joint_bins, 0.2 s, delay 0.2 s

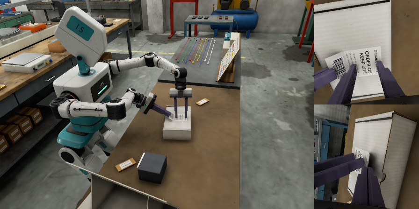R joints 96 3 -106 109 -147 86 17, 518 86 895, 84 15 -52, -51 -9 -85, 0. L joints 99 25 -96 67 -72 76 -39, 595 93 890, 8 -30 -95, 98 18 3, 45. Torso joints 262. Base. Camera 828 -1009 1700, -28 79 -54, 95 29 -5

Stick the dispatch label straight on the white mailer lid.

129 129 129 131 129 130 129 32 128 129 128 131 127 127 130 91 128 128 128 128
